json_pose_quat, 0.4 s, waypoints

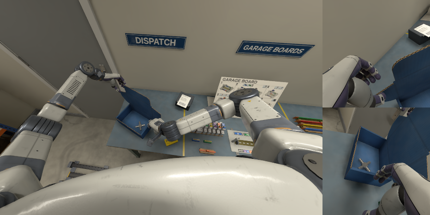R 364 1 118, -2 6 -100, 87 49 1, 71, tips 15 4 125, 24 90 125, 6 90 125, -10 40 66, -22 39 59. L 647 186 231, -20 -23 -95, -75 67 0, 30, tips 15 -24 124, 21 -69 126, 4 -69 125, -12 -69 122, -28 -72 109. Base. Head -8 57. Camera 120 -9 761, 54 -7 -84, -13 -99 0
{"right": {"position": [0.364, 0.001, 0.118], "rotation": [0.026, -0.503, -0.864, -0.020], "gripper": 0.071, "thumb": [0.015, 0.004, 0.125], "index": [0.024, 0.090, 0.125], "middle": [0.006, 0.090, 0.125], "ring": [-0.010, 0.040, 0.066], "little": [-0.022, 0.039, 0.059]}, "left": {"position": [0.647, 0.186, 0.231], "rotation": [0.141, 0.404, -0.902, 0.066], "gripper": 0.030, "thumb": [0.015, -0.024, 0.124], "index": [0.021, -0.069, 0.126], "middle": [0.004, -0.069, 0.125], "ring": [-0.012, -0.069, 0.122], "little": [-0.028, -0.072, 0.109]}, "base": [0.000, 0.000, 0.000], "head": [-0.131, 0.992]}

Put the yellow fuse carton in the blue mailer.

{"right": {"position": [0.323, -0.098, 0.079], "rotation": [0.042, -0.604, -0.795, -0.033], "thumb": [0.016, 0.004, 0.125], "index": [0.023, 0.090, 0.125], "ring": [-0.010, 0.040, 0.065], "little": [-0.021, 0.039, 0.059]}, "left": {"position": [0.647, 0.186, 0.232], "thumb": [0.015, -0.023, 0.124], "ring": [-0.012, -0.070, 0.122], "little": [-0.027, -0.072, 0.109]}, "head": [-0.129, 0.991]}
